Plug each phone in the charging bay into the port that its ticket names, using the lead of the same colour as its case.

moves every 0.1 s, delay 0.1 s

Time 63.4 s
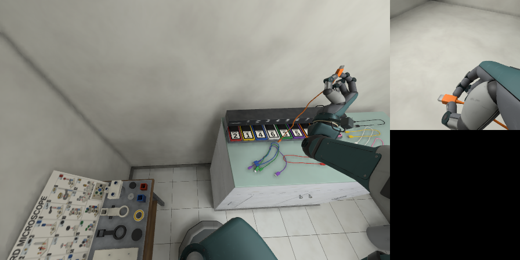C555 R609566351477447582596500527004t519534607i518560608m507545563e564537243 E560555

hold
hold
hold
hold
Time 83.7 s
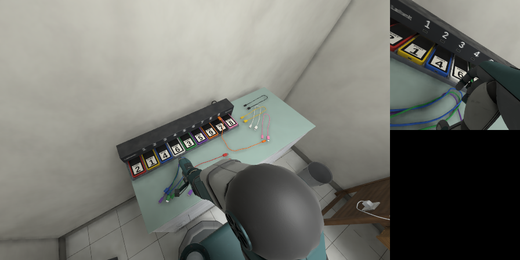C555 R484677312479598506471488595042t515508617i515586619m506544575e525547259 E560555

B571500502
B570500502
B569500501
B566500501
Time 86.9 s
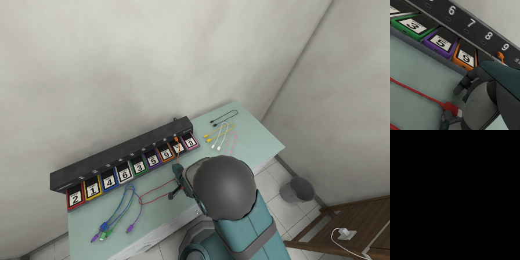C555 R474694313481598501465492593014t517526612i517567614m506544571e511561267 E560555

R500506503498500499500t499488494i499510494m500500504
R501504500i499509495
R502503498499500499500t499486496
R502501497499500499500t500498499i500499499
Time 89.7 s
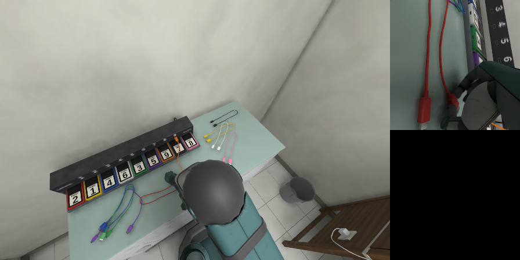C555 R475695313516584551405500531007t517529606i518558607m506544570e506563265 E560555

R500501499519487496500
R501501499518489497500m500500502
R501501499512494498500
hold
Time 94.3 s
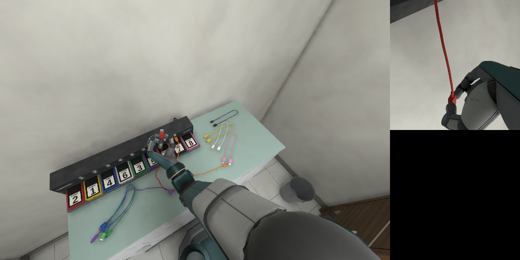C555 R469605326501471596400501501005t518532608i518558608m507545563e524537240 E560555

R500468501509501501500
R500473500507501500500
R500476500505501500500
R500478500504501500500
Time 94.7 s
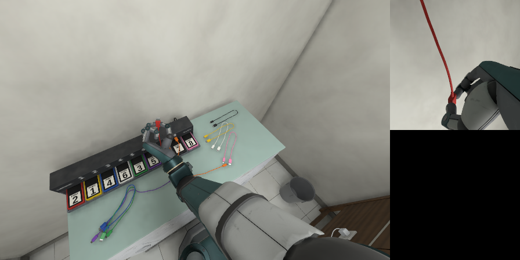C555 R469591326503459591400500503005t518532608i518558608m507545563e527535236 E560555

R500478500504501500500
R500478500504501500500
R500478499503501500500
R500478499503501500500
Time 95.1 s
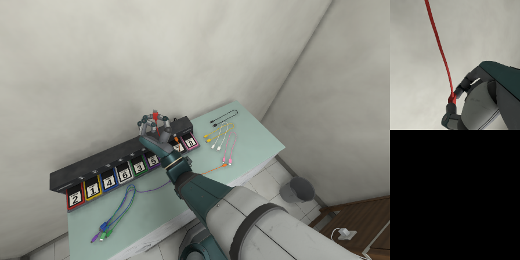C555 R469581326504454589400500504005t518532608i518558608m507545563e531533232 E560555

R500478499503501500500
R503479500503501500500t500520487i505479485
R518478504503504500500
R535478508504508500500
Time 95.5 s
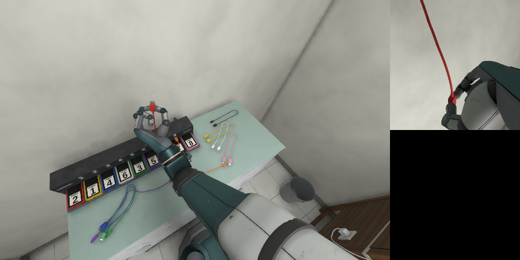C555 R470572326505450587400500506005t518532608i518558608m507545563e535531227 E560555

R544482509503510499500
R545488510502510500500
R545494510501510500500
R542498510500509500500
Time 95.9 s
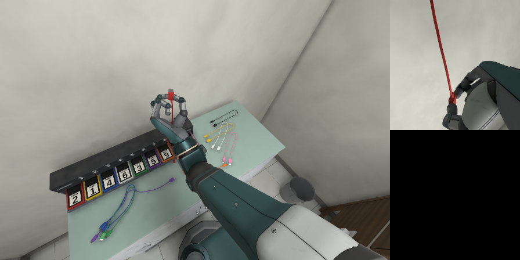C555 R488565330516447583402500519004t516532608i518558609m507545563e541529222 E560555

R528500507500506500500
R513500503
hold
hold
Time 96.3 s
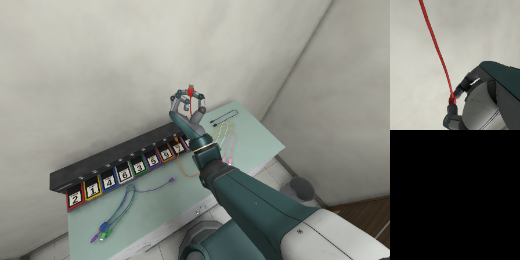C555 R497565331522447582404500526004t516532608i518558609m507545563e542529221 E560555

hold
hold
B501500500
B508500500
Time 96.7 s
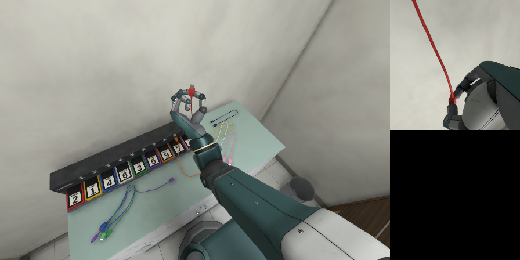C555 R498565332522447582404500527004t516532608i518558609m507545563e542529221 E560555

B522500500
B537500500
B549500499
B556500499
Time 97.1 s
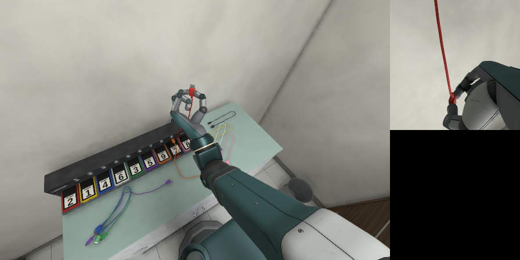C555 R498565332523447582404500527004t516532608i518558609m507545563e545529223 E560555

B558500499
B555500499
B547500499
B534500499
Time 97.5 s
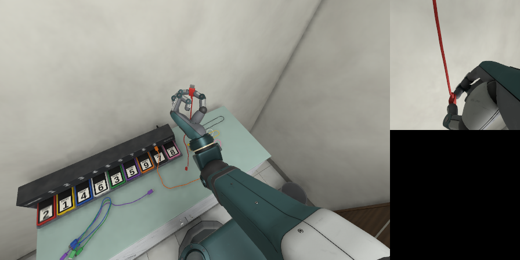C555 R498565332522447582404500527004t516532608i518558609m507545563e544529222 E560555

R497499498500500500500 B519500500
B507500503
B502500510
B502500520
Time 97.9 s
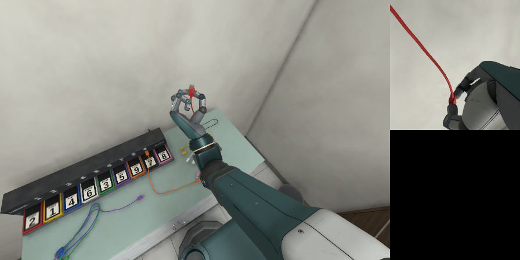C555 R498565332522447582404500526004t516532608i518558609m507545563e542529221 E560555

B505500531
R501500501 B507500542
B509500551
R499500499 B510501560
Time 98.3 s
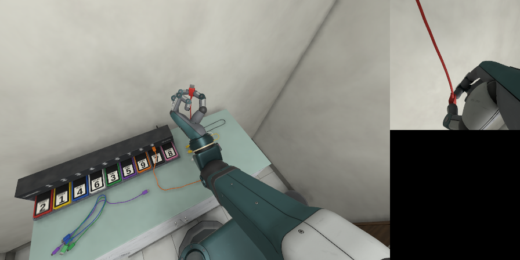C555 R498565332522447582404500526004t516532608i518558609m507545563e542529221 E560555

R499500499 B511501566
B512501572
R500500500500500500500 B513501576
B514501580
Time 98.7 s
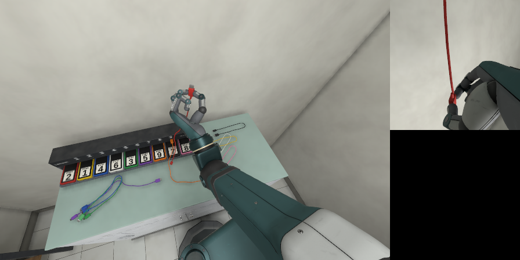C555 R497565331522447582404500526004t516532608i518558609m507545563e542529222 E560555

B514501581
B514501581
B514501580
B513501576
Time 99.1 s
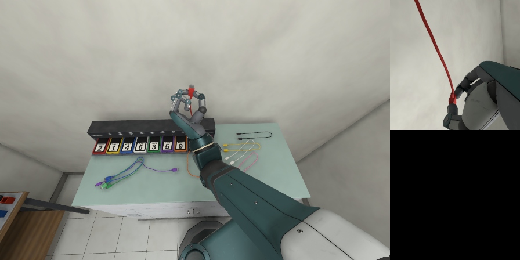C555 R497565332522447582404500526004t516532608i518558609m507545563e542529222 E560555

B512501572
B511501566
B510501559
B509501551
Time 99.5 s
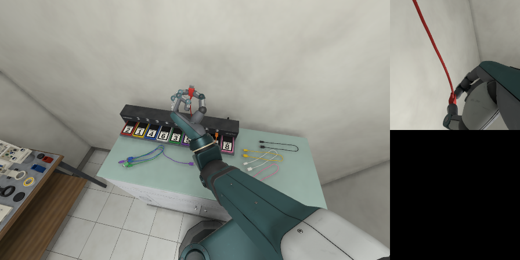C555 R497565332522447582404500526004t516532608i518558609m507545563e542529221 E560555

B508501542
B506500532
B503500521
R500500500t504519487i505479484 B501500510
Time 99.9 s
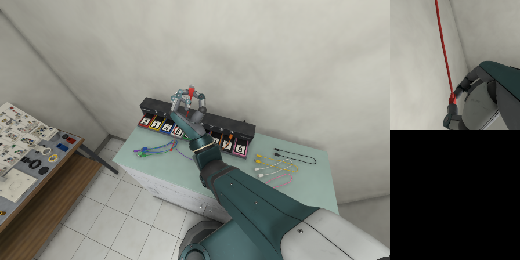C555 R497565332522447582404500526004t516532608i518558609m507545563e542529221 E560555

R501500500
hold
hold
hold
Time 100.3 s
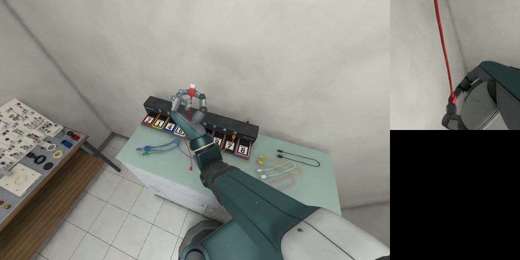C555 R498565332523447582404500527005t518532608i518558608m507545563e542529221 E560555

hold
hold
R500501500
R500502499
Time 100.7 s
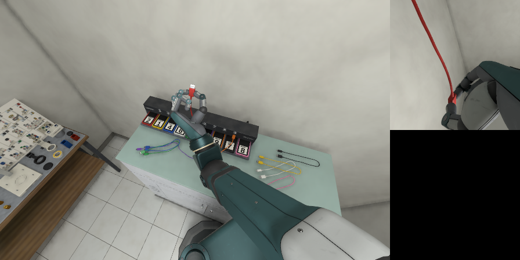C555 R498565332523447582404500527005t518532608i518558608m507545563e542529221 E560555

R499503498
R499503498
R499503499
R500503499
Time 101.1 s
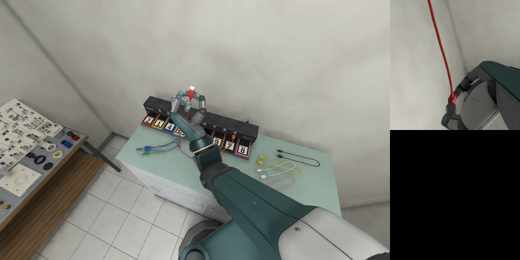C555 R497566331522447582403500526005t518532608i518558608m507545563e542529222 E560555

R499503499
R499503498
R499503498500499500500
R499503498
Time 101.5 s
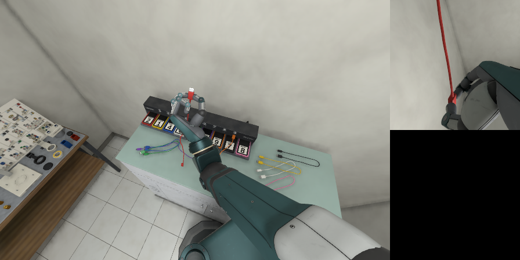C555 R497568331522447582403500526005t518532608i518558608m507545563e541529222 E560555

R499504499
R499504499
R499504498
R498505497500499500500
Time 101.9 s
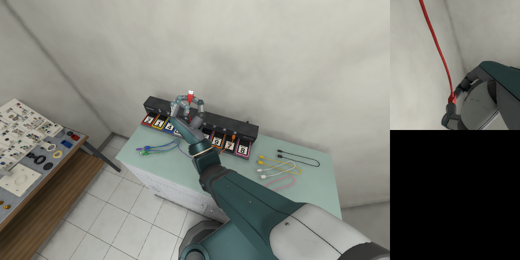C555 R496570330521447582403500525005t518532608i518558608m507545563e541530223 E560555

R498507496
R497509496500499500500t501520487
R496510496500499500500
R495512497500498500500
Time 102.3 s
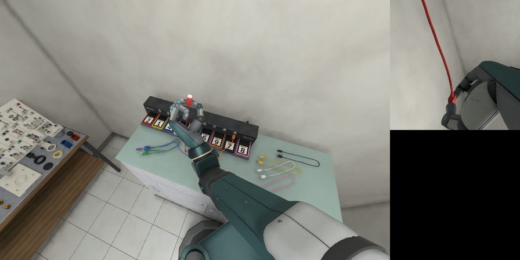C555 R495573329520447582403500524005t518532608i518558608m507545563e539530225 E560555

R488513502498497501500
R478516509496496501500
R468520515494494501500
R461524518493493501500
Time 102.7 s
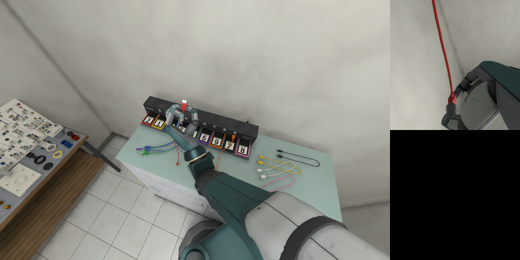C555 R489579331517450585402500519005t518532608i518558608m507545563e534532233 E560555

R459527519492493501500
R460530520490493500500
R467534520487494500500
R474539521484495501500
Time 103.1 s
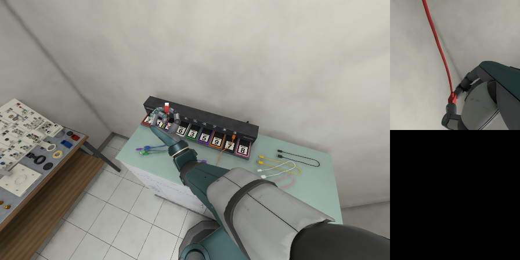C555 R472592340509462592400500510005t518532608i518558608m507545563e525538243 E560555

R479542521482497501500
R481544522480497501500
R481544522480498501500
R482544522480499501500
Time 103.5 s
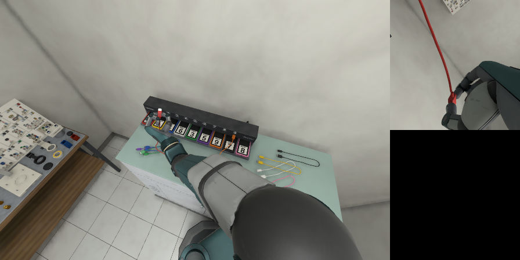C555 R464611350506487599400500506005t518532608i518558608m507545563e519545252 E560555

R482544522480500501500
R482544523479501501500t500520486
R482544523479501501500
R483544522480502501500
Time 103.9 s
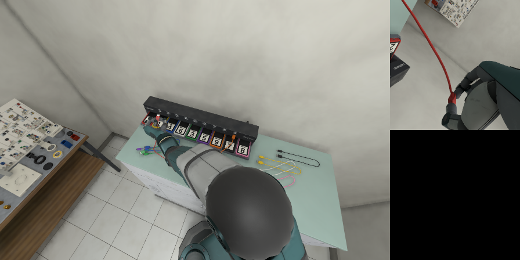C555 R456631360506516599400500506005t517532608i518558609m507545563e514553260 E560555

R485544524480503501500
R488543527480505501500
R494541531482506502500
R499539534483508503500
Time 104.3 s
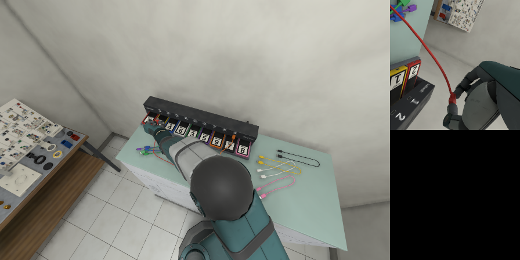C555 R451651371511543590401501511004t516532607i518558609m507545563e509566270 E560555

R502538536483509503500
R504536536484509503500
R505530532488507502500
R506523526493505501500
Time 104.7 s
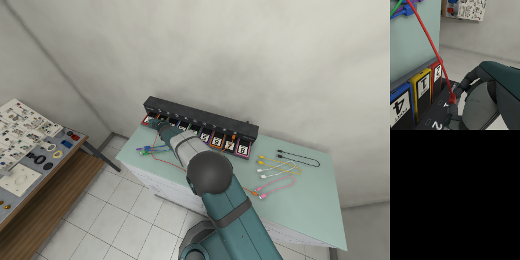C555 R452667386519563576403501523004t516532607i518558609m507545563e508584279 E560555

R506516521497504501500
R506512518499503501500
R506509514
R504506510500501500500
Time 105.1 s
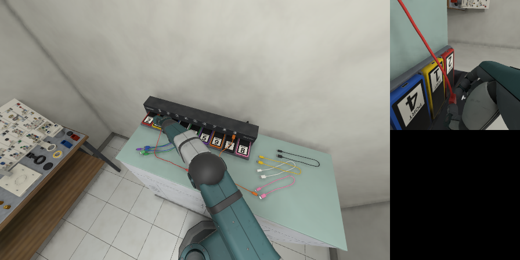C555 R455675395522566571404502529004t516532607i518558609m507545563e508595283 E560555

R502503505
hold
hold
hold
